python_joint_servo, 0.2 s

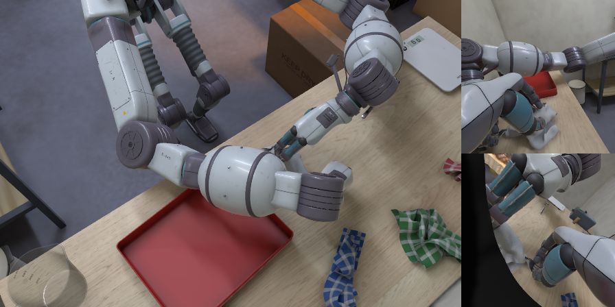R joints 107 19 -48 63 90 -96 -63, 870 -41 870, 0 0 -100, -21 98 0, 9, tips 20 43 153, 30 76 154, 6 69 151. L joints 104 32 -57 93 108 -69 -17, 722 -49 928, -29 -31 -91, -27 93 -24, 22, tips 21 -37 153, 29 -79 155, 6 -79 154. Torso joints 279. Base. Camera 1069 -467 1790, -41 29 -87, 58 81 0
right.servo_j([1.859, 0.329, -0.834, 1.106, 1.577, -1.668, -1.097])
right.gripper.move(0.009)
right.move_thumb(0.020, 0.043, 0.153)
right.move_index(0.030, 0.076, 0.154)
right.move_middle(0.006, 0.069, 0.151)
left.servo_j([1.819, 0.563, -0.997, 1.632, 1.877, -1.209, -0.293])
left.gripper.move(0.022)
left.move_thumb(0.021, -0.037, 0.153)
left.move_index(0.029, -0.079, 0.155)
left.move_middle(0.006, -0.079, 0.154)
torso.move(0.279)
base.move(0.000, 0.000, 0.000)

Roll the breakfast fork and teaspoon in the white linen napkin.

right.servo_j([1.846, 0.330, -0.837, 1.092, 1.571, -1.661, -1.106])
right.gripper.move(0.005)
right.move_thumb(0.022, 0.047, 0.152)
right.move_index(0.030, 0.071, 0.153)
right.move_middle(0.006, 0.073, 0.154)
left.servo_j([1.815, 0.565, -1.000, 1.642, 1.856, -1.199, -0.301])
